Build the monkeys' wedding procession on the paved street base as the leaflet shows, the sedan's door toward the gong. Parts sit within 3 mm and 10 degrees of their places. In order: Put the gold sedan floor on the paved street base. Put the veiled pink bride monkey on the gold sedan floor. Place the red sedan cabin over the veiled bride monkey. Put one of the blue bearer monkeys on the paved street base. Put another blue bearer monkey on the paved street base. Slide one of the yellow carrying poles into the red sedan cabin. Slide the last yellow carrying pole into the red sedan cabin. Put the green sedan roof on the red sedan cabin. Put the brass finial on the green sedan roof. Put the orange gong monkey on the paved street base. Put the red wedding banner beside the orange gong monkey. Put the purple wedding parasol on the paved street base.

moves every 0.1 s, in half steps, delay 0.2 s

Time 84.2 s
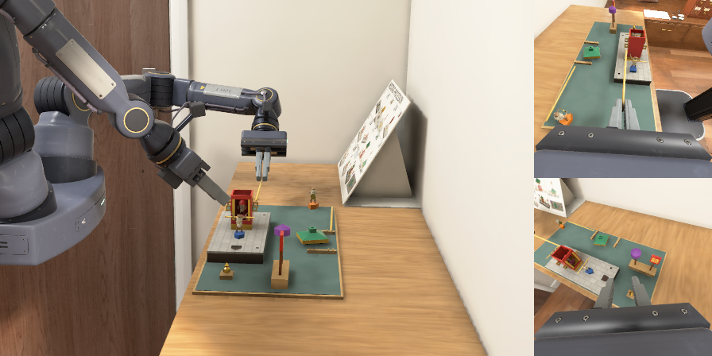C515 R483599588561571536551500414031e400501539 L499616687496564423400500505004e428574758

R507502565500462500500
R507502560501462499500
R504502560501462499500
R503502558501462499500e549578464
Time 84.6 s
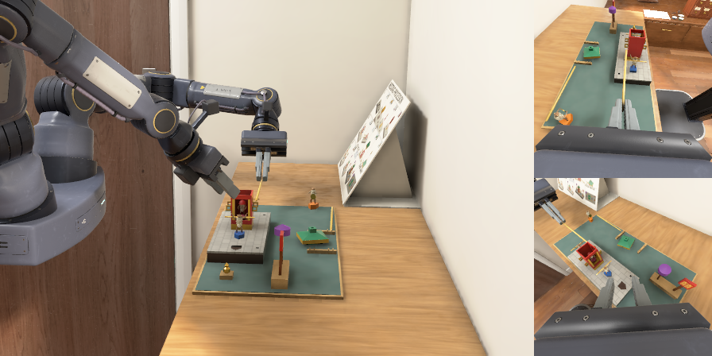C515 R485600602549571551572500431031e409515527 L499616687496564423400500505004e428574758

R504502557500464500500
R504504560500462500500
R504504560500462500500
R504504560500464500500
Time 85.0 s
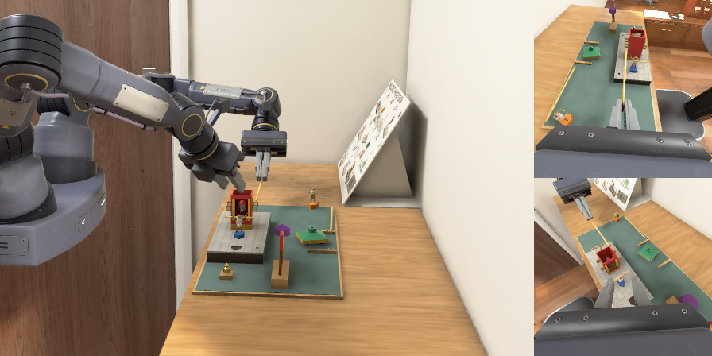C515 R487600614532571563589500454031e421531521 L499616687496564423400500505004e428574758

R503504561500464500500
R504508565500464500500
R506512567503466500500
R506514558501474499500
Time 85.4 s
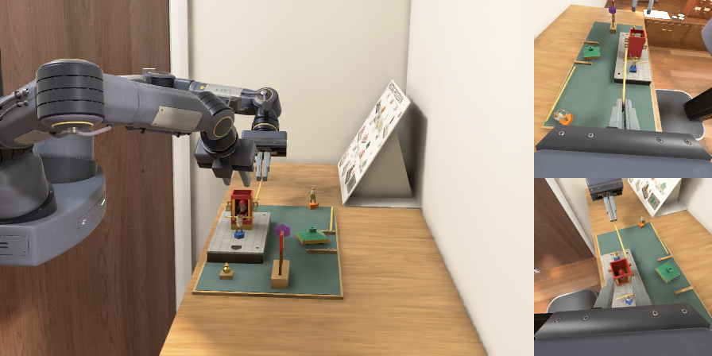C515 R488602628513571569598500481031e435545526 L499616686496564423400500505004e428574758

R503516544500484500500
R501512524
R498504507500498500500
hold
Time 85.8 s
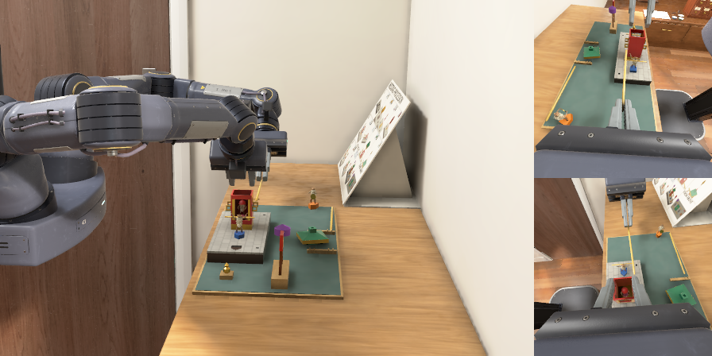C515 R490605638503571571600501495031e444552533 L499616687496564423400500505004e428574758

hold
hold
R497504500
R497508500
R497510500
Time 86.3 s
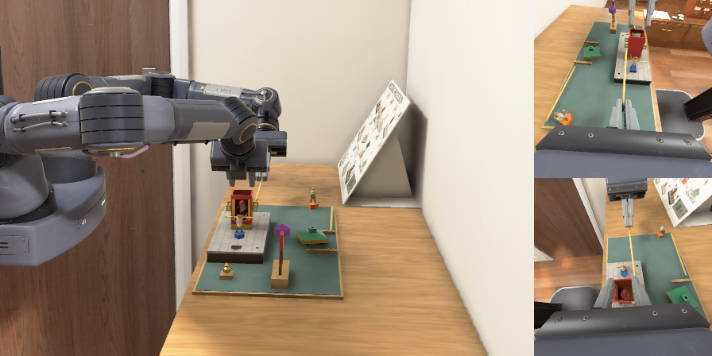C515 R490606638503571571600500495031e444552533 L499616687496564423400500505004e428574758

R499508499499500499500
R499506499
R499504499
hold
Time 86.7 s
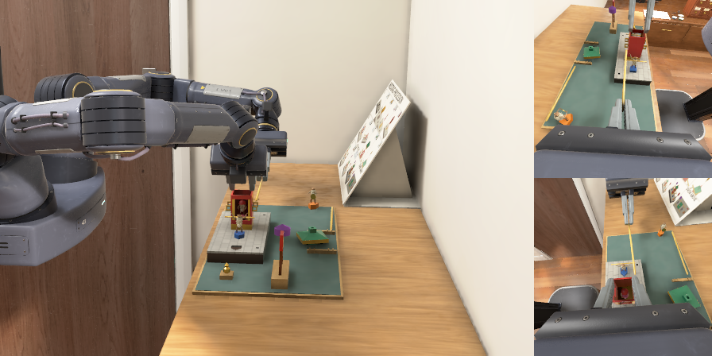C515 R490608639503571570600500495031e445553533 L499616687496564423400500505004e428574758

R499500499
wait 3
L497498497
L497498491
L497500489
L496500487
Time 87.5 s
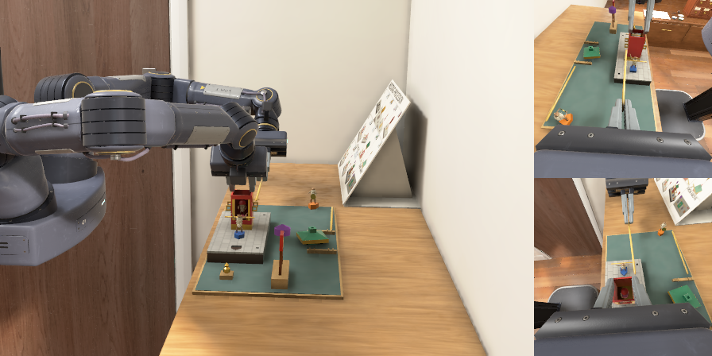C515 R490608639503571570600500495031e445553533 L499616686496564423400500505004e428574758

L497498489500498500500
L497498489
L497498489
L499498490
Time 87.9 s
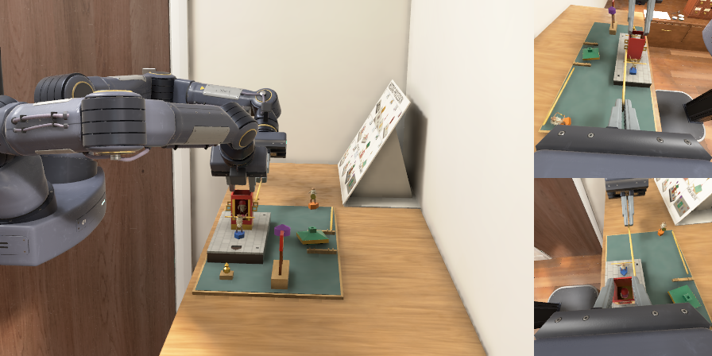C515 R490608639503571570600500495031e445553533 L499616684497564423400500504004e428574758

L499498493
L497498494
L497498494
L497498494
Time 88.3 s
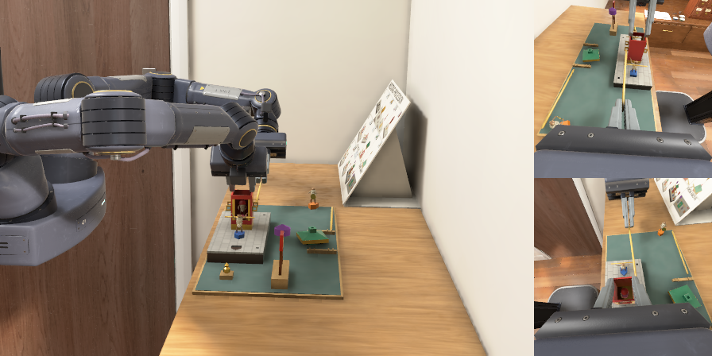C515 R490608639503571570600500495031e445553533 L499616682497564423400500505004e428574757

L497500494
L499500493
L499498493
L499498493
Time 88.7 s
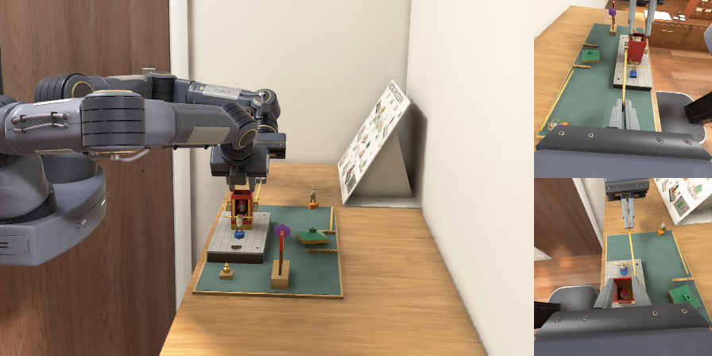C515 R490608639503571570600500495031e445553533 L499616681497564423400500504004e429574757

L497498491
L497498489
L497498489
L497498489
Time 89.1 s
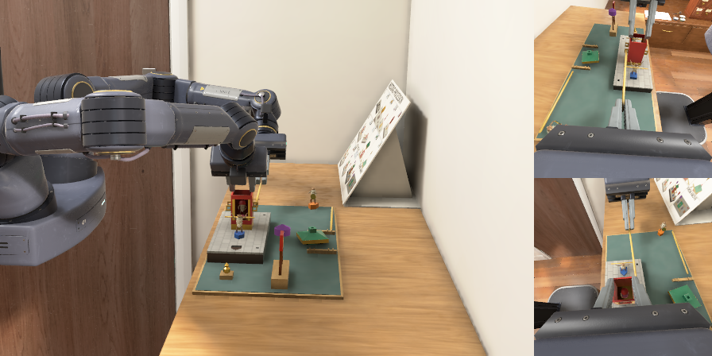C515 R490608639503571570600500495031e445553533 L499616679497564423400500504004e429574757

L497498489
L497498489
L497498489
L497498489
